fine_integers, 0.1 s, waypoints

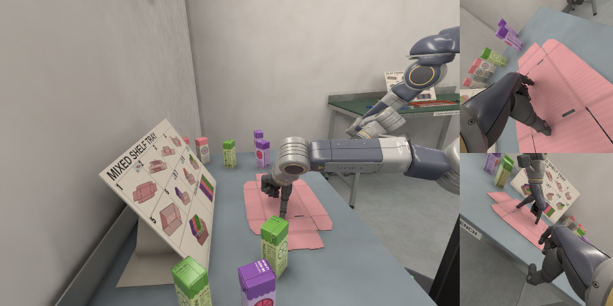R 430 -58 932, 29 4 -96, 95 13 29, 31, tips 16 14 109, 16 78 109, 6 43 74, -10 40 66, -21 39 59. L 645 27 893, 11 -1 -99, 0 100 -1, 73, tips 13 13 122, 14 -105 124, 6 -43 74, -10 -40 67, -21 -39 60. Base. Camera 774 585 1293, 1 -93 -37, -100 2 -7
42986,-5807,93208,19226,22082,3268,3139,1568,1431,10948,1569,7807,10875,605,4332,7431,-992,4018,6596,-2148,3944,5912,64521,2650,89264,-5,30324,-112,7294,1281,1350,12238,1419,-10548,12352,606,-4340,7434,-1003,-4000,6655,-2137,-3897,5964,0,0,0

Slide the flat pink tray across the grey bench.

42999,-5753,93260,19199,22111,3244,2730,1568,1631,10648,1569,7707,10775,605,4432,7431,-992,4018,6696,-2095,3961,5804,62456,2817,88875,-1,30378,-139,7185,1509,1200,12308,1536,-10569,12418,608,-4370,7444,-1006,-4030,6653,-2099,-3910,5986,26,-55,-4
